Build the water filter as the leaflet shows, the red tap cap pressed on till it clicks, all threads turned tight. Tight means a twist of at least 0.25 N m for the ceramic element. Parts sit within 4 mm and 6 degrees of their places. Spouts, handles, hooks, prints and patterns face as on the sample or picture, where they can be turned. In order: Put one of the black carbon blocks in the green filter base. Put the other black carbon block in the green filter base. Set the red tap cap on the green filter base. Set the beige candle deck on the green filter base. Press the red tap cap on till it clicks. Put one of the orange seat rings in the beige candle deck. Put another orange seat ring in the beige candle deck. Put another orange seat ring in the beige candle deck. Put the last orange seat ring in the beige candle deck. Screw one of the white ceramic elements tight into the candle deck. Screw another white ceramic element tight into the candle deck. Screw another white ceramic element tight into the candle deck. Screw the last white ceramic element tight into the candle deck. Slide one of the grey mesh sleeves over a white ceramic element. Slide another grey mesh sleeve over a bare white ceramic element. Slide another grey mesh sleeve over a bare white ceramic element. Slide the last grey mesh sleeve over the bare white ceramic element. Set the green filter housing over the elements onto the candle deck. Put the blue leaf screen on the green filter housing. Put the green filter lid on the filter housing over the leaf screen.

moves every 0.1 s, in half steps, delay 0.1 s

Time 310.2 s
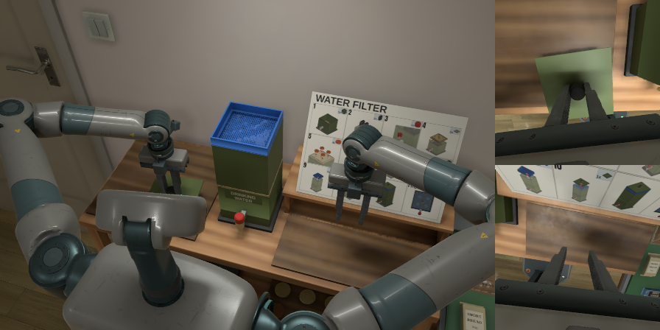C546 R558751443500600500596500472046e614676379 L433768483500600500598500481028e352681464

L501356498e503434486
L501356498
L504354497
L508356498
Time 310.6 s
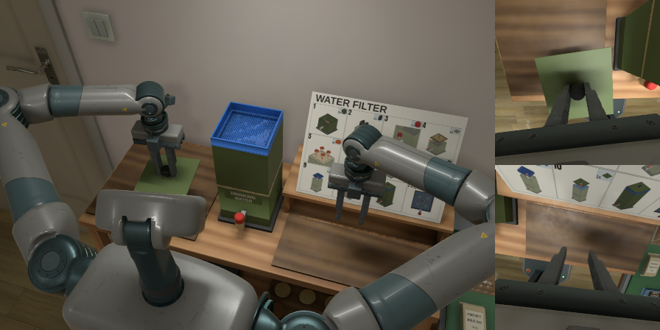C546 R558751443500600500596500472046e614676379 L433745483500600500598500481028e351671461

L513356498e525434491
L523358499e537430495
L534360500500502500500e547430498
L550366500e563432505
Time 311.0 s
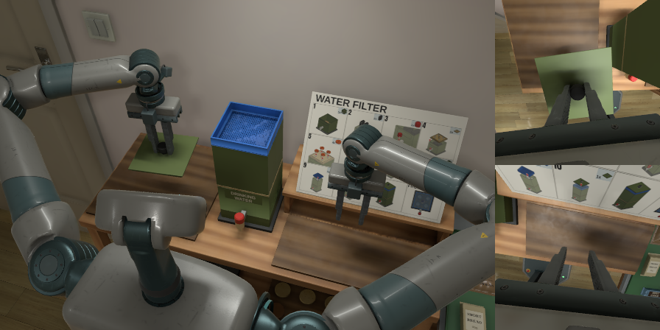C546 R558751443500600500596500472046e614676379 L435723483500600500598500481028e353661459

L564374504500504500500e578432509
L582388504502504501500e595434514
L599402507502506501500e610436515
L615422506502506501500e622446519
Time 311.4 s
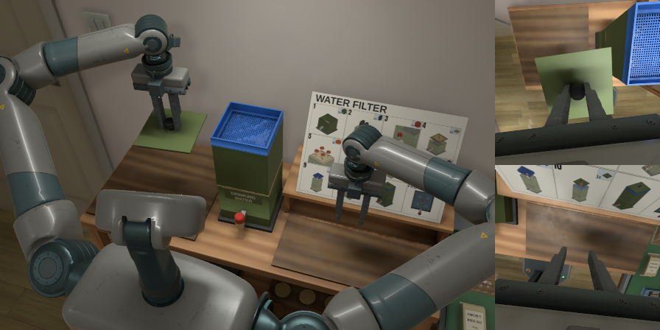C546 R558751443500600500596500472046e614676379 L444702484500600500598500479028e364650460

L626440508500506500500e631458520
L634466510501506498500e634472522
L637486512501506498500e637484521
L638506510501508498500e635496520
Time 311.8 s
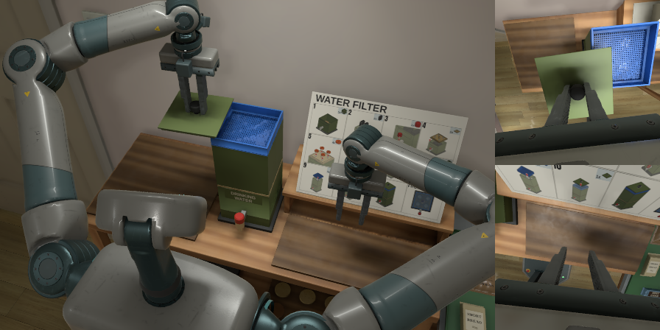C546 R558751443500600500596500472046e614676379 L463692485499600500597501476028e383642463

L634522510e632506518
L617536507501506498500
L595542507
L559534505501504498500
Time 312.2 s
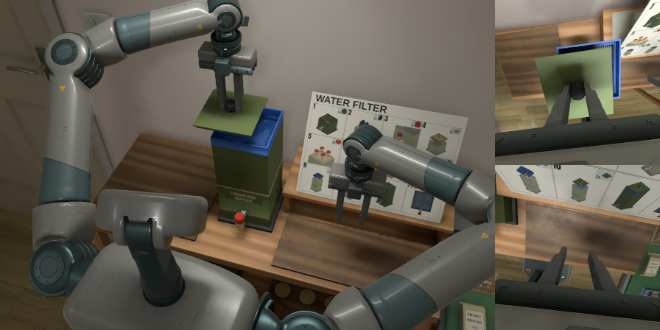C546 R558751443500600500596500472046e614676379 L485694487499600499596501473028e404641465

hold
hold
hold
hold
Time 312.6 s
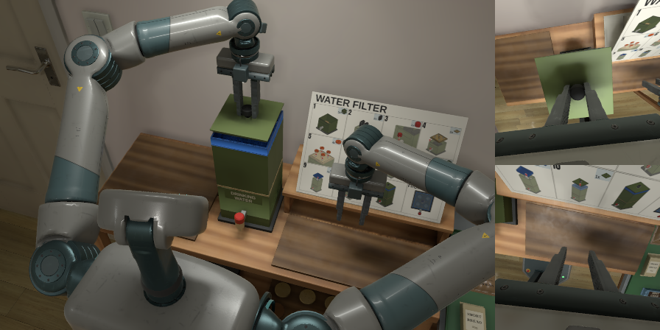C546 R558751443500600500596500472046e614676379 L493699488500600500596500471028e411644467

hold
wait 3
L495498497
hold
hold
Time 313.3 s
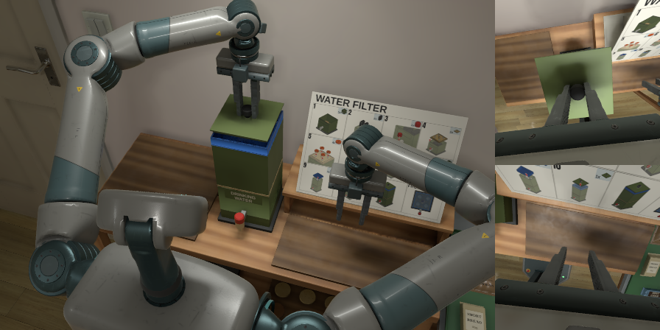C546 R558751443500600500596500472046e614676379 L492699488500600500596500471028e411644467

hold
L496504498
L496508498501498498500
L496514498
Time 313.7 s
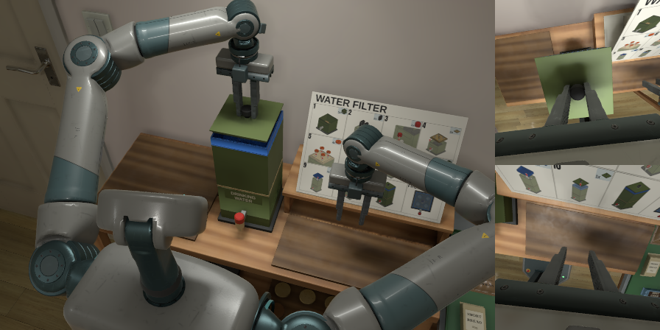C546 R558751443500600500596500472046e614676379 L492699488500600500596500471028e410644467

L496518498
L496522498
L496522498
L497516496
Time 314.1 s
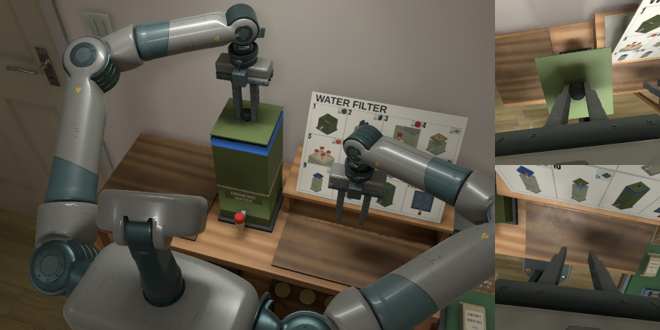C546 R558751443500600500596500472046e614676379 L492702488500600500596500472028e409645468

hold
hold
L496500498
hold
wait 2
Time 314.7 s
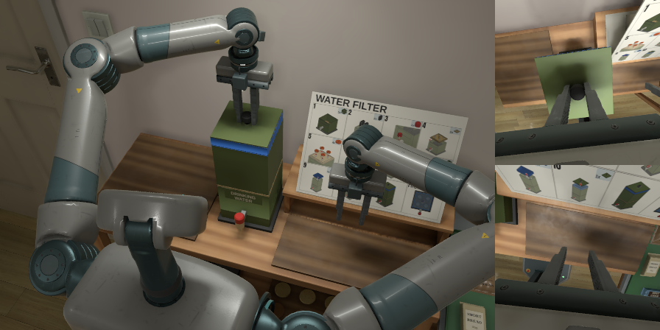C546 R558751443500600500596500472046e614676379 L492704488500600500596500472028e409646468

L498500499500500500513
hold
hold
hold
L496494498
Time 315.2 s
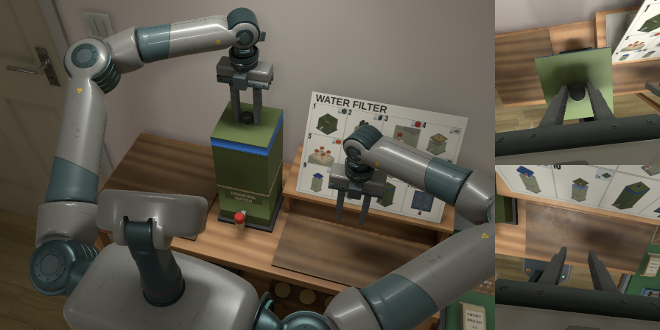C546 R558751443500600500596500472046e614676379 L492704488500600500596500472041e409647468

L493472496
L484446496500500500505
L459428491e474466481
L430422486502500501505
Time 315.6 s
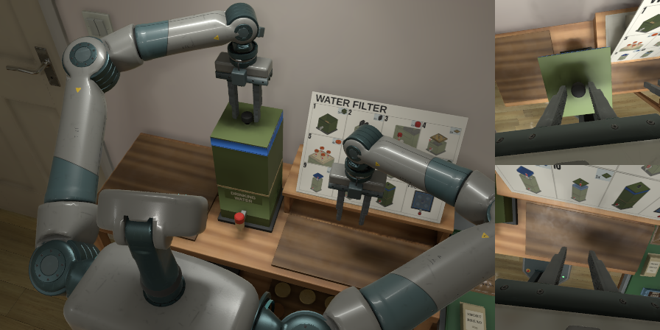C546 R558751443500600500596500472046e614676379 L491700488500600500596500472046e409645468

L400434482
L381450480500500500505
L370470479
L369486480500500500504e383508484
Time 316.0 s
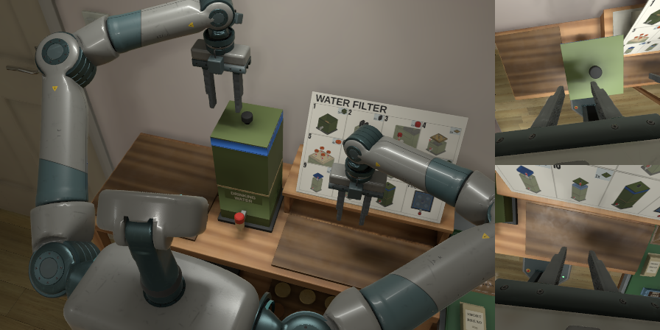C546 R558751442500600500596500472046e614676379 L477690485500600501596500472056e398640464

L385504480e394514485
L407516483e413518488
L439518487e446518495
hold
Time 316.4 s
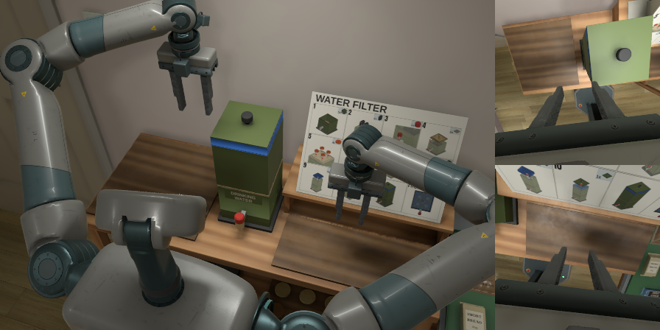C546 R558751443500600500596500472046e614676379 L459691483500600501596500472060e380642462

hold
hold
hold
hold
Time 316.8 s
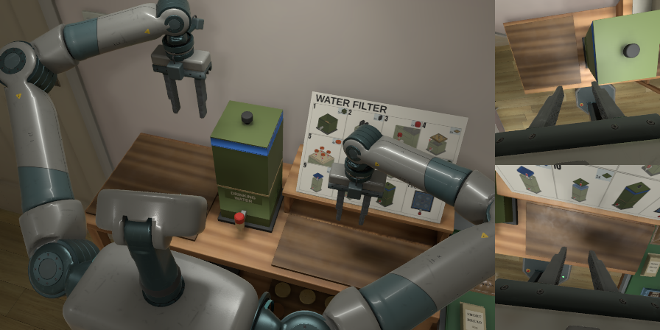C546 R558751443500600500596500472046e614676379 L457692483500600501596500472060e376643461

hold
hold
hold
hold
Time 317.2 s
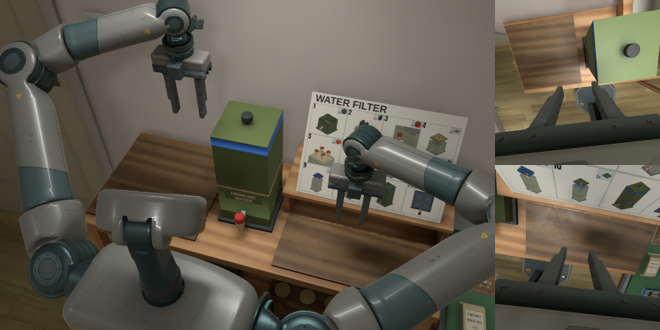C546 R558751443500600500596500472046e614676379 L456692482500600501596500472060e376643461

hold
hold
hold
hold
